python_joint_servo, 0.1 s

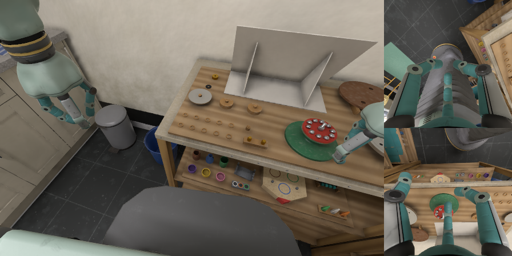R joints 92 64 -61 133 -125 145 147, 323 -294 1049, 0 0 -100, 66 75 0, 70, tips 0 -83 146, 20 11 147, -20 11 147. L joints 122 65 -93 130 -108 126 7, 328 301 1073, 0 0 -100, 97 -26 0, 25, tips 0 21 146, 18 -10 147, -18 -10 146. Torso joints 327. Base. Head 8 50. Camera 98 12 1357, 63 9 -77, 14 -99 0
right.servo_j([1.614, 1.110, -1.067, 2.324, -2.181, 2.534, 2.570])
right.gripper.move(0.070)
right.move_thumb(0.000, -0.083, 0.146)
right.move_index(0.020, 0.011, 0.147)
right.move_middle(-0.020, 0.011, 0.147)
left.servo_j([2.124, 1.141, -1.628, 2.261, -1.886, 2.205, 0.118])
left.gripper.move(0.025)
left.move_thumb(0.000, 0.021, 0.146)
left.move_index(0.018, -0.010, 0.147)
left.move_middle(-0.018, -0.010, 0.146)
torso.move(0.327)
base.move(0.000, 0.000, 0.000)
head.move(0.140, 0.874)

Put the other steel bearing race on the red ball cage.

right.servo_j([1.612, 1.110, -1.074, 2.314, -2.186, 2.531, 2.562])
right.move_index(0.019, 0.011, 0.147)
left.servo_j([2.120, 1.134, -1.631, 2.252, -1.889, 2.202, 0.116])
left.move_thumb(0.000, 0.020, 0.146)
left.move_middle(-0.017, -0.011, 0.147)
base.move(0.012, -0.004, -0.057)
